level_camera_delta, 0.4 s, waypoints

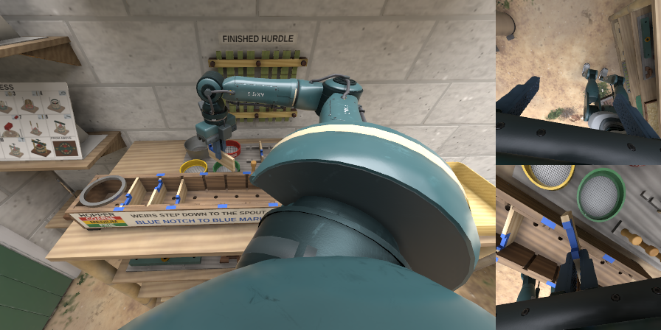R -88 358 451, 0 100 0, 68 0 74, 7. L -435 81 -191, 0 100 0, 51 0 86, 110. Base. Head -59 42. Camera 548, 0 67 74, 100 0 0

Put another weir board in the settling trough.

R443516434500582501493 L500501500500500500500 B500500500
